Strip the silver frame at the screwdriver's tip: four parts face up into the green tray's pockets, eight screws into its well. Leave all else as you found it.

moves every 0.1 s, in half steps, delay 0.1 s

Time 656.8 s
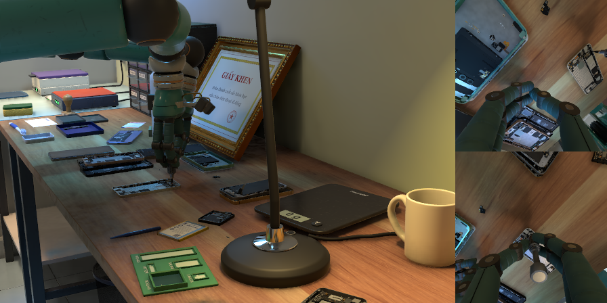C514 R468583558500600500468500405004t500490645i512510646m488513645e470507486 L466587595481595477466472410000t500506645i512496646m488497646e405526628

Rt500516492i500493497m500483492
Rt500518491i500491497m500481492
Rt500520489i500489495m500480490
Rt500521488m500479490
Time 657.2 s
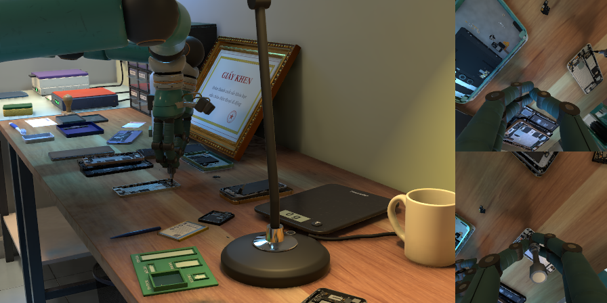C514 R468583558500600500468500405003t500490645i512509646m488512645e470507486 L466587595481595477467472410000t500506645i512496646m488497646e405526628

hold
Rt500521489
hold
hold
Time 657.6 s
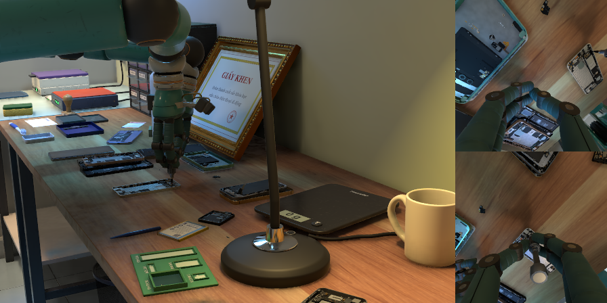C514 R468583558500600500468500405003t500491645i512509646m488512645e470507486 L466587595481595477466472410000t500506645i512496646m488497646e405526628

hold
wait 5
R502500500
R502496500
R500496500
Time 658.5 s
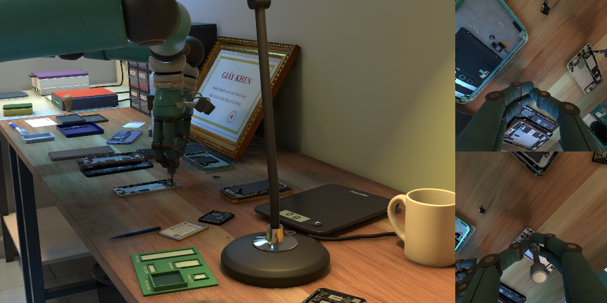C514 R469583558500600500468500405003t500491645i512509646m488512645e470507486 L466587595481595477467472410000t500506645i512496646m488497646e405526628

R500496500t500516493i500493498m500483493
Rt500514493i500494498m500484493
hold
R500502500t500515493
